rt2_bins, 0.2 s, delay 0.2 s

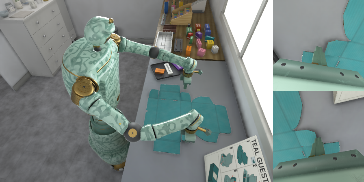R 630 -237 40, 1 2 -100, 6 -100 -2, 0. L 613 185 38, 0 -1 -100, 4 -100 1, 0. Base. Camera 510 -737 927, -20 67 -72, 98 21 -7

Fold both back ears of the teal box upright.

0 128 121 124 128 128 126 254 128 123 123 128 128 126 255 128 128 128
